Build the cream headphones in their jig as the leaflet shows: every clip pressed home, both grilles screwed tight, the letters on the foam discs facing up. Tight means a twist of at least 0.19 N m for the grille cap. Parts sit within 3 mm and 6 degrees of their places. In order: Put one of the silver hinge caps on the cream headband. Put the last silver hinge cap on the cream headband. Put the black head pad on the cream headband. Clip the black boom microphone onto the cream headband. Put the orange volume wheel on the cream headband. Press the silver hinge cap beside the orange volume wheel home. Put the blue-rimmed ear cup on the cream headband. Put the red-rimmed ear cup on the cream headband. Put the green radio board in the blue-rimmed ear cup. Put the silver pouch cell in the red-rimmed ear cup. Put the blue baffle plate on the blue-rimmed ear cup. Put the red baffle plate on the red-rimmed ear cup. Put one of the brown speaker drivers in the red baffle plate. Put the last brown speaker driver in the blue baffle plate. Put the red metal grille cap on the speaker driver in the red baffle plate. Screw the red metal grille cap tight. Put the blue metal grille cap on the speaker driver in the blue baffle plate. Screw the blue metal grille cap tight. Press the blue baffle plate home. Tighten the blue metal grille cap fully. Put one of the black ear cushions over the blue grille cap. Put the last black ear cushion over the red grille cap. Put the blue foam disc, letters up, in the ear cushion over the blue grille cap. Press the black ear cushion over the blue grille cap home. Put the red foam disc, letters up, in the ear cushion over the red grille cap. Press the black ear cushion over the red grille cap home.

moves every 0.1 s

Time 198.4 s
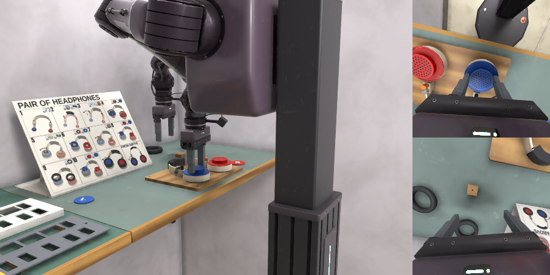C511 R459578623500600500466500406104e524483600 L490587542500600500454500411054e445475499

hold
L500501499500508500500e498508500
L500501499500514500500e496510499
L500501499501510500500
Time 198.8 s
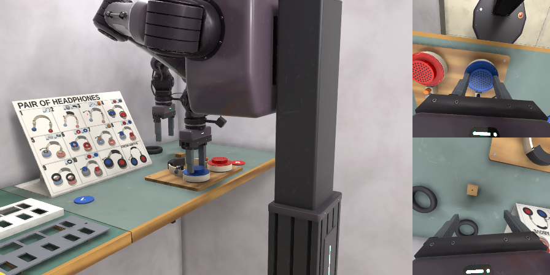C511 R458578623500600500466500406104e524484600 L490587542500600500446500416054e444477499

hold
hold
L500501498500509500500
L500501498500515500500
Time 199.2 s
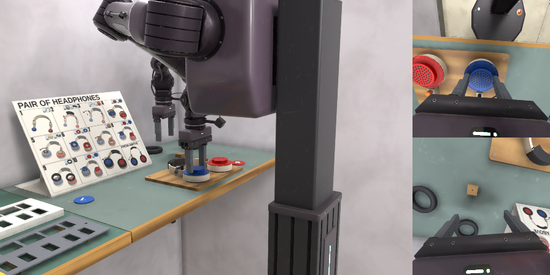C511 R458578623500600500466500406104e524484600 L490587542500600500439500421054e444477499

L501500498500512500500
L501500498
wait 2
L501500498500503500514
L501500498500503500510
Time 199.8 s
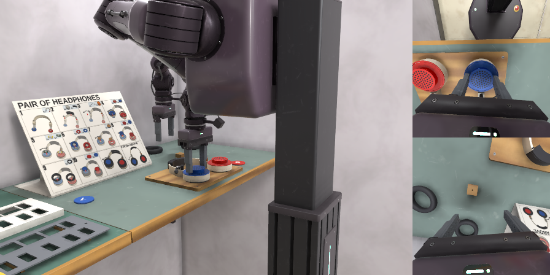C511 R458578623500600500466500406104e525484600 L490587542500600500435500424054e445476499

hold
hold
hold
hold
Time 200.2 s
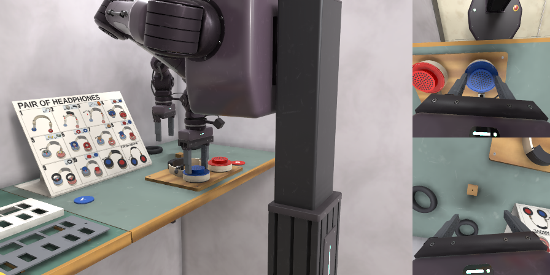C511 R458578623500600500466500406104e525484600 L490587541500600500433500425064e445476499

hold
hold
R495501507501499503500 L498490498
R488504516502497506500 L495481497
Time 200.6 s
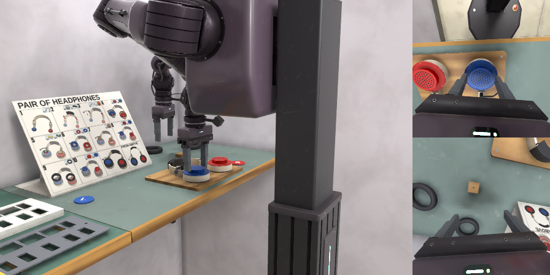C511 R457579626497600501467500406104e524484600 L489584541500600500433500426064e445475499

R481506525503494510500 L487479493500498500500
R476508531504493513500 L479481489500495500506
R476509533504493512500 L474487487500489500500
R477510531503495510500 L472492486500481500500e476502481
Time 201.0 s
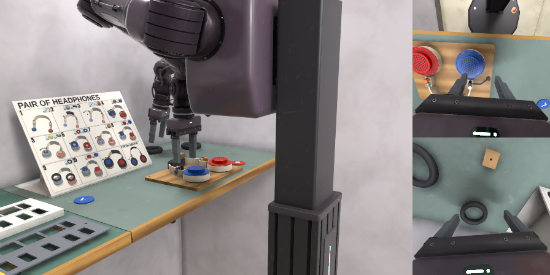C511 R447583640480598504477499403104e521488599 L480577537500600500443500418064e437469492

R482511524502497506500 L471496485500471500500
R489511516 L470499485500463500500
R495508507501500501500 L470500485500458500500
R499505501 L471500485500455500500
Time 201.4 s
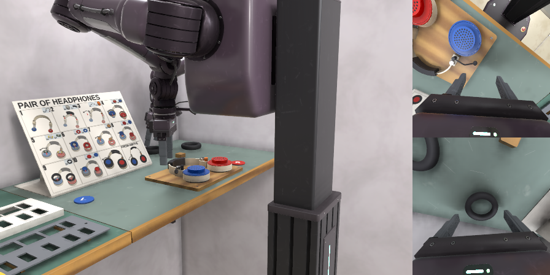C511 R442587646477597505478500402104e512494594 L468577532500600500489500401070e426472482

R502502498 L472500485500454500500
L472500486500454500500
L471500486500456500500
R501499497 L470501485499460500500
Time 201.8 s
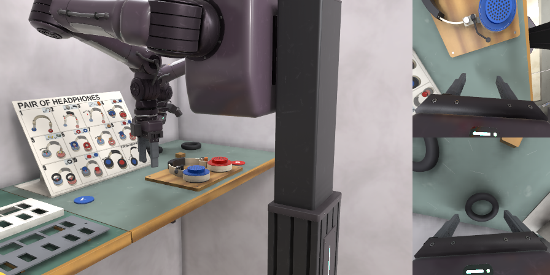C511 R442588647477597505478500402104e511495594 L454577525500600500561500421070e418477470

L470501485500469500500
L472501486500478500500
L476500488500487500500
L481500490500494501500
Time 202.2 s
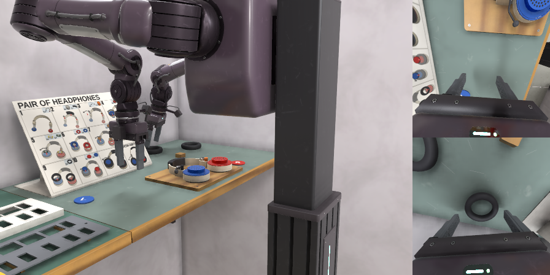C511 R442588646477597505478500402104e511495594 L442578520500600500582500442070e413478460

L487500493
L493501495500500500500
L497500497
hold
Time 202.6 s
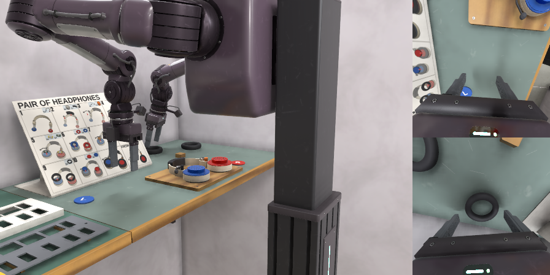C511 R442588646477597505478500402104e511495594 L439578519500600500582500443070e412478457

hold
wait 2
R503498496
L500500499
R502498497
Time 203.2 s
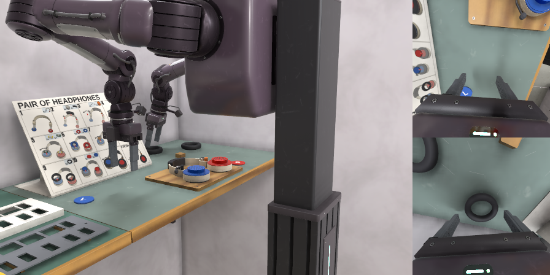C511 R442588646477597505478500402104e513495594 L439578519500600500582500443070e412478457

hold
hold
hold
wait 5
R502507497
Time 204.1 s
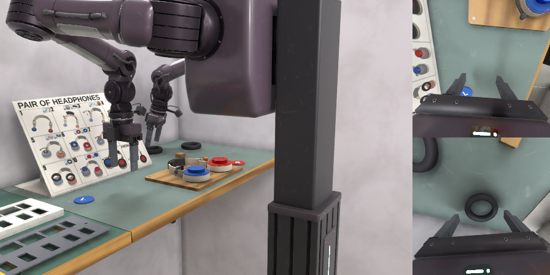C511 R442589646476597505478500402104e512495594 L439578519500600500582500443070e412478457

R502515496
R502515496
R502511497
hold
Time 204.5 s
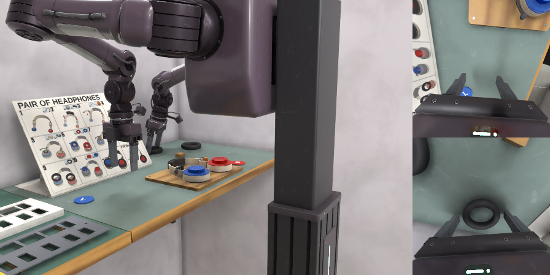C511 R443595646477597505478500402104e511499593 L439578519500600500582500443070e412478457

R501500497
hold
R502499497500500500460
R502499497500500500460
R502498497500500500460
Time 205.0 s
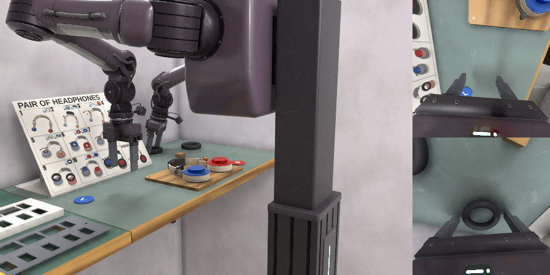C511 R442595646477597505478500402104e510499592 L439578519500600500582500443070e412478457

hold
R502498498501500500460
R501499498501500500490
R501499497500500500490
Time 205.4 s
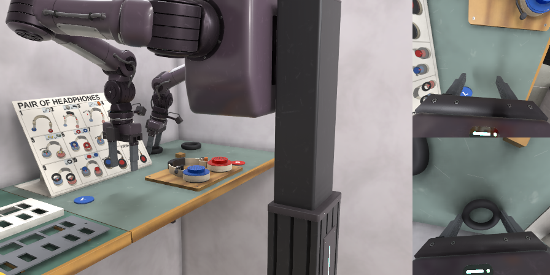C511 R442595646477597506478500402086e511499593 L439578519500600500582500443070e412478457

R502499497500500500490
hold
hold
hold
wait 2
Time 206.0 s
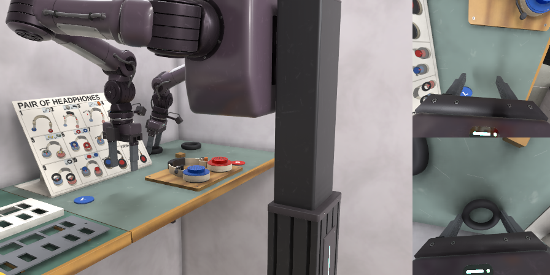C511 R442595646477597505478500402086e511499593 L439578519500600500582500443070e412478457

R503490494
R506483487500500500500
R512482475500499500500
R517484464500498500500
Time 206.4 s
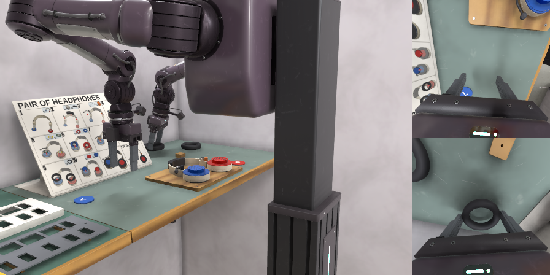C511 R446589639477597506479501402086e520494598 L439578519500600500582500443070e412478457

R520486457500496500500
R522489451499493500500
R522492447499489500500
R522494447499487500500
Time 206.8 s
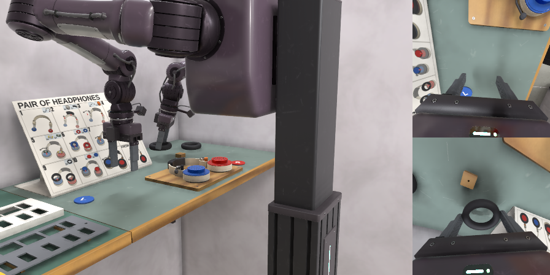C511 R454585621476597503489501401086e539490603 L439578519500600500582500443070e412478457

R523495447499486500500
R523495447500485499500e520495501
R523494447500485499500 Le501498502
R523494448499485500500
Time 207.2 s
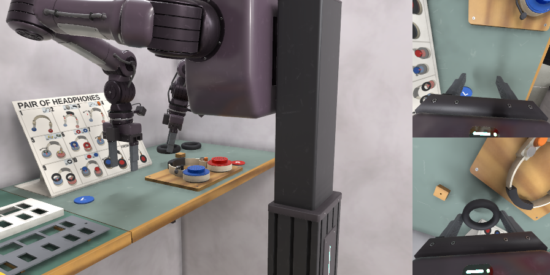C511 R465582595476597497513501401086e550488603 L439578519500600500582500443070e412478457

R523494448499485500500
R524494448500485499500
R523494448500485499500
R522494448500485500500
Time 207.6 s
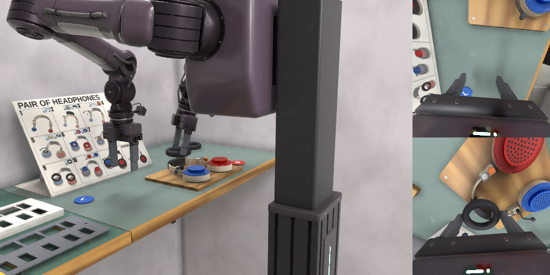C511 R474580576477597493533500405086e557489603 L439578519500600500582500443070e412478457

R523494448500486500500
R524494448500488500500e497498500
R523496450499490499500
R521497452499493499500
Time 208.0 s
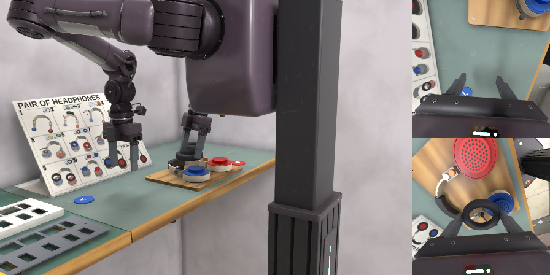C511 R486578551479597488551500414086e557488603 L439578519500600500582500442070e412478457

R517501461500496500500
R512504473
R507506485
R503506494
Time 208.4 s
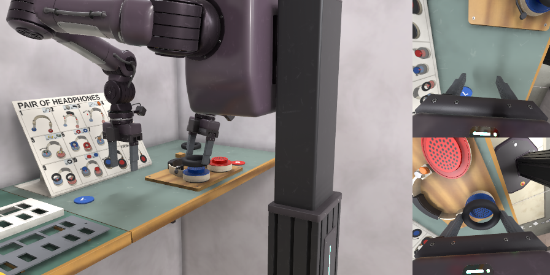C511 R490580541479597488553500415086e552491603 L439578519500600500582500443070e412478457

R501504499
R500502499
R500500499500500500500
hold
hold
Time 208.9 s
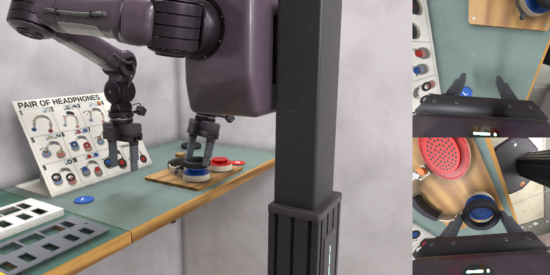C511 R490581541479597487553500415086e552492603 L439578519500600500582500443070e412478457

hold
R500499499
R499500500
R499500500
hold
R500499499
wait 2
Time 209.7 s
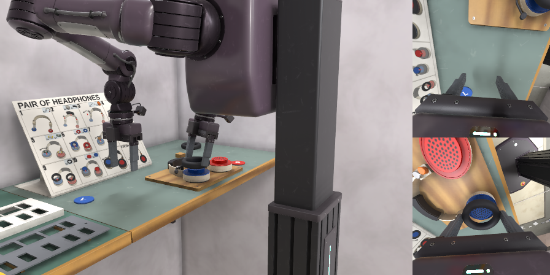C511 R490581542479597487553500415086e552492603 L439578519500600500582500443070e412478457

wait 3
R501501498
R501503498
R501505499
R500507499
